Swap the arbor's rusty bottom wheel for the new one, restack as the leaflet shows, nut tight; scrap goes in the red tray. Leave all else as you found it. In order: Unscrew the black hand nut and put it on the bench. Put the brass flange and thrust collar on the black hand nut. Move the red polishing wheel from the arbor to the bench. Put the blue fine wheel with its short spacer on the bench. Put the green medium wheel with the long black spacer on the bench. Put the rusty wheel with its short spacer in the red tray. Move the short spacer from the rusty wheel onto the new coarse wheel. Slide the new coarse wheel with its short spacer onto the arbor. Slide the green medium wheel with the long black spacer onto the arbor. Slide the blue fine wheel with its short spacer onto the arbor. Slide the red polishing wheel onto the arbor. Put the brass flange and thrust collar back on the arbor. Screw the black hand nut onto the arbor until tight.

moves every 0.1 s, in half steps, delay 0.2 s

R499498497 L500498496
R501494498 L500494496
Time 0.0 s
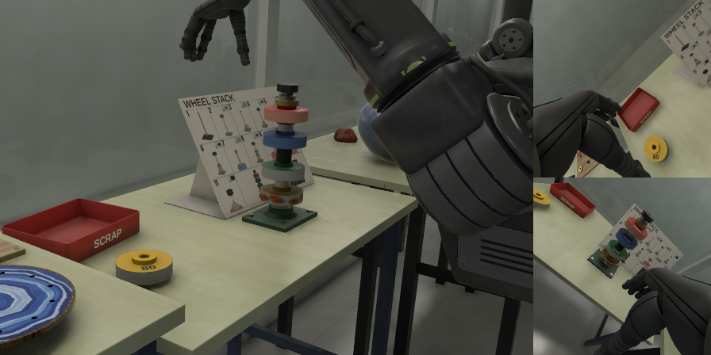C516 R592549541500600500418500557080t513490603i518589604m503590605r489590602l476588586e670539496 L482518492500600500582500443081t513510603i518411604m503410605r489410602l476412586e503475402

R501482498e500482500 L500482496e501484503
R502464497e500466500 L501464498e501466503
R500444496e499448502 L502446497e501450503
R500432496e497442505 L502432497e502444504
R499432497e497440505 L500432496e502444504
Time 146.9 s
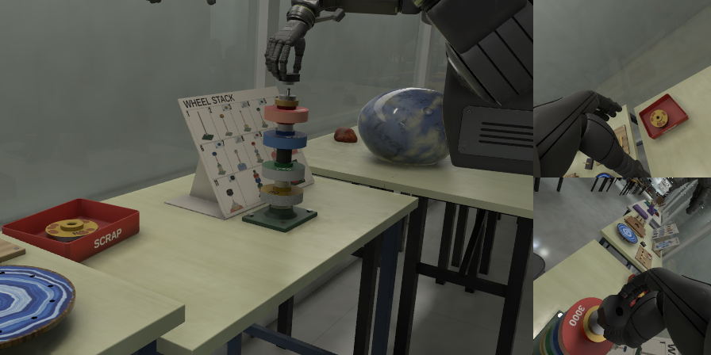C516 R513531579500600500443499418040t513515604i518567605m503568605r490561602l477563592e595489579 L465495504500600500595500470081t513510603i518411604m503410605r489410602l476412586e511452424

R502518497
R502514497500506500500
R504508498502534501500
R504504498502568501500
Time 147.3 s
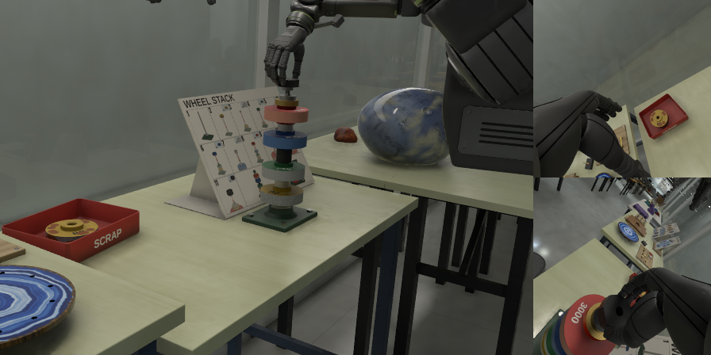C516 R513535579500600500443499418040t513515604i518567605m503568605r490561602l477563592e595490580 L465495504500600500595500470081t513510603i518411604m503410605r489410602l476412586e511452424

R505502496500602500500
R505502496500624500500
R502500497499638502500t505528492
R502500497501644503500
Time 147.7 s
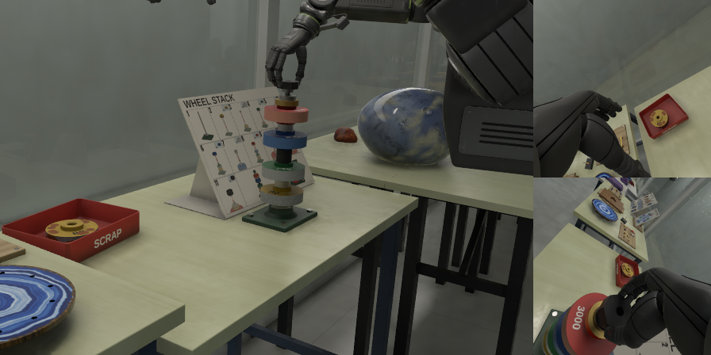C516 R513535579501600501416501446040t512515604i518568605m503568605r490561602l477563592e602494580 L465495504500600500595500470081t513510603i518411604m503410605r489410602l476412586e511452424

R500500496501646503500
R501500494501644503500
R500500496501634503500t503529491i499480496m500488497e464452502
R500500496502616504500
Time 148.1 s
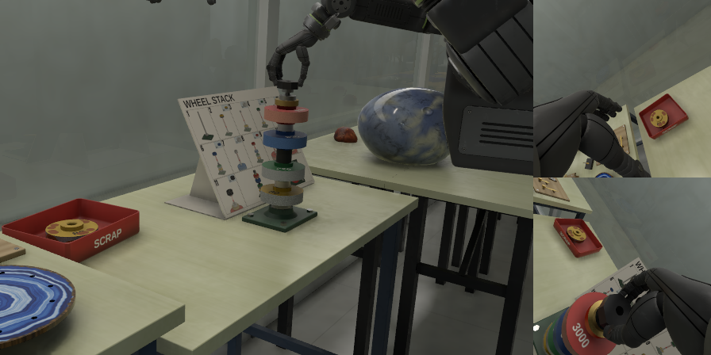C516 R513535579501600500403501523040t514515604i518568605m503568605r490561602l477563592e610501580 L465495504500600500595500470081t513510603i518411604m503410605r489410602l476412586e511452424

R502500497502578504500e458442497
R502498497502542501500
hold
hold
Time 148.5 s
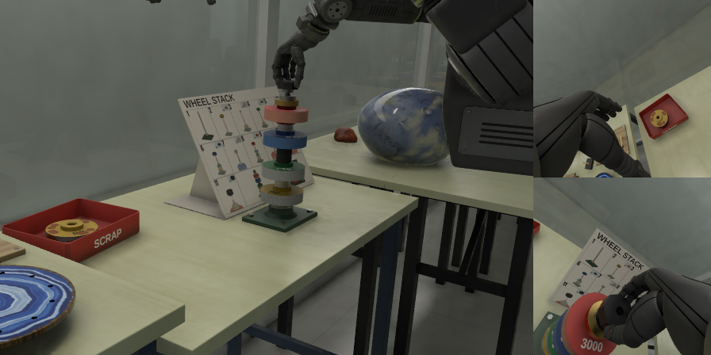C516 R513536579499600500433500574040t513515604i517568605m503568605r490561602l477563592e604493580 L465495504500600500595500470081t513510603i518411604m503410605r489410602l476412586e511452424

hold
hold
R493500496500496500500t501515497i500490499m500494499
R481500493500490500500t499500500i500499500m500499500
R460500498500486500500t500499500i500501500m500501500r500501500l500501500
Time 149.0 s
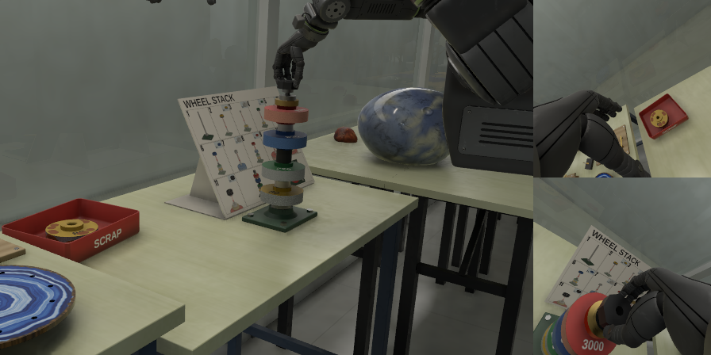C516 R513535579500600500436500577040t514515604i517568605m503568605r490561602l477563592e603490579 L465495504500600500595500470081t513510603i518411604m503410605r489410602l476412586e511452424

R444500505502484501500t502500500i500502500m500502500r500502500l500502500
R440498521502484501500t503502500i500504500m500504500r500503500l500503500
R447500536502484501500t502505500i500504500m500504500r500504500l500504500e465486496
R466500550501484503500t498499500i500508500m500508500r500511500l500509500
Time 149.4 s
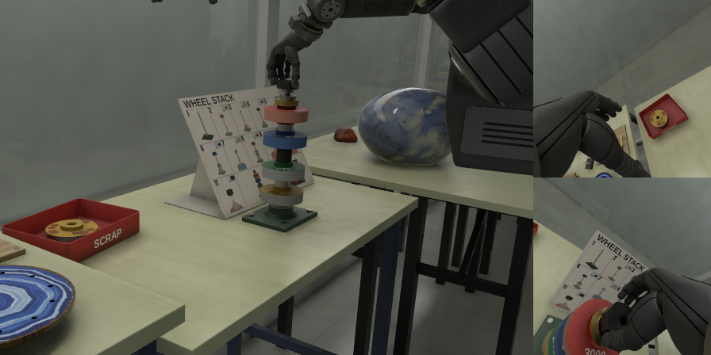C516 R508536579500600500431500572050t512505604i517569605m503569605r490562602l477564592e598486579 L465495504500600500595500470081t513510603i518411604m503410605r489410602l476412586e511452424

R490500557499484502500t495497500i500508500m500508500r500512500l500512499
R517498551501484503500t491497500i500504500m500504500
R536498537502484501500i501500500m501500500r500504500
R552500514502482501500t483493499
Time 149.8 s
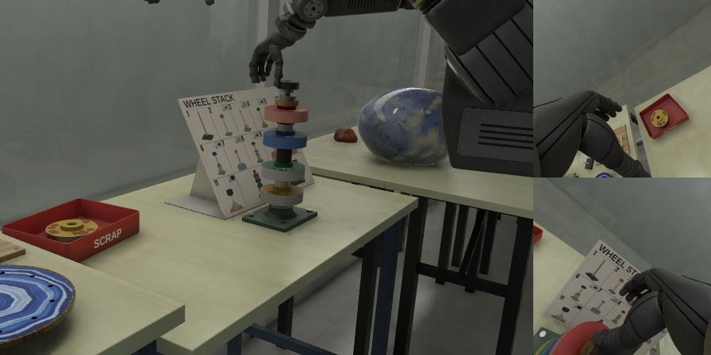C516 R501536585500600500425500566060t523504604i517577605m503577605r490573602l476574592e594485578 L464496504500600500595500470081t513510603i518411604m503410605r489410602l476412586e511452424

R557502489500482500500t485486499i500499500
R547502463500482500500t488481498
R528500444500482500500t496481498
R501500438501484498500t500487498
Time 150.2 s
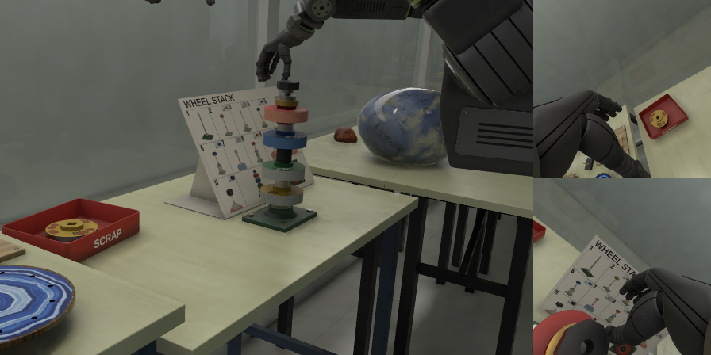C516 R507536590500600500420500559051t508513604i518577605m504577605r490576602l477578591e602492580 L465495505500600500595500470081t513510603i518411604m503410605r489410602l476412586e511452424

R479500444501484498500t505498500
R461502459500484500500t507505502
R453500477500484500500t507508502
R450498499499484502500t508510502
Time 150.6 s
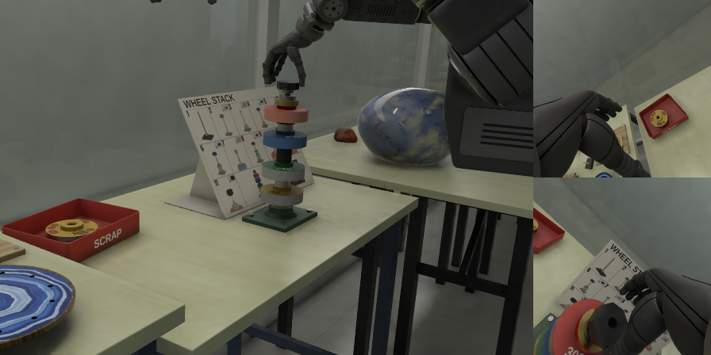C516 R509536581500600500414500551070t506494602i517577605m504577605r490576602l477578591e604493580 L465495504500600500595500470081t513510603i518411604m503410605r489410602l476412586e511452424

R452500519499484502500t504513501
R468500539499484502500t499513501
R490500550502484501500t495512501
R517500547502484501500
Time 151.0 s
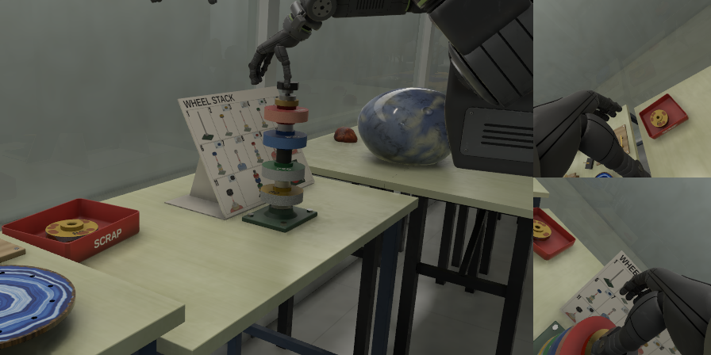C516 R501536579500600500410500543067t519497604i517577605m504577605r490576602l477578591e597486579 L465495504500600500595500470081t513510603i518411604m503410605r489410602l476412586e511452424

R539500536502482501500t491501500
R552500514499482502500t490496500
R557500494500484500500t490489500
R549500468500484500500t494483500
